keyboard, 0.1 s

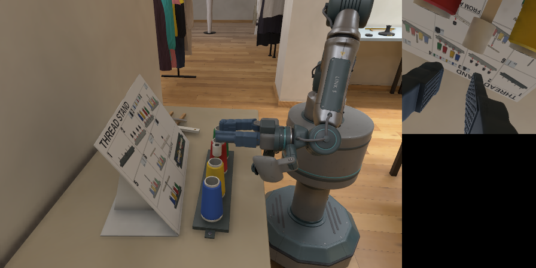R 43 377 625, -98 2 18, -17 12 -98, 31. Base. Camera 558, -1 51 86, 100 2 0

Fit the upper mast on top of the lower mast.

> r2 w2 i3 e1 l2
